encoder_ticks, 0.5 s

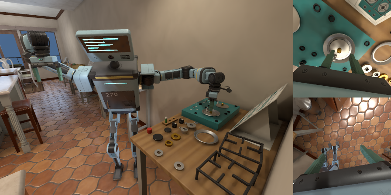R joints 7 123 57 107 -49 107 -134, 374 -325 1196, 0 0 -100, 0 -100 0, 110. L joints 90 101 -59 90 95 -92 -133, 343 662 951, 0 0 -100, 83 -56 0, 47. Torso joints 383. Base. Camera 1129 181 1343, -94 5 -35, 6 100 -2
2133,3450,2699,3270,1486,3260,524,110,3069,3193,1373,3071,3132,1002,530,47,383,0,0,2048

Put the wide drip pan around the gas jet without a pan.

2133,3450,2699,3270,1486,3260,524,110,3092,2993,1464,3024,3028,894,649,60,383,0,0,2048
